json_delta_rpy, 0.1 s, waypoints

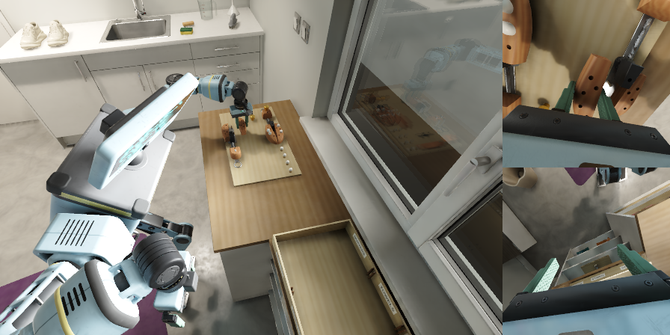R 362 -353 295, 0 0 -100, 0 100 0, 110. L 427 565 71, 0 -1 -100, -95 -32 0, 39. Base. Camera 544 -526 945, -5 67 -74, 100 4 -2

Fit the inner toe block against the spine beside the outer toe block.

{"right": {"position": {"x": -0.1, "y": 0.0, "z": 0.0}}, "left": {"position": {"x": -4.0, "y": -0.2, "z": 0.0}, "rotation": {"roll": 0.0, "pitch": 0.0, "yaw": -0.1}, "grip": 0.24}, "base": {"forward": 0.3, "left": -0.3, "turn_left": 0.0}}
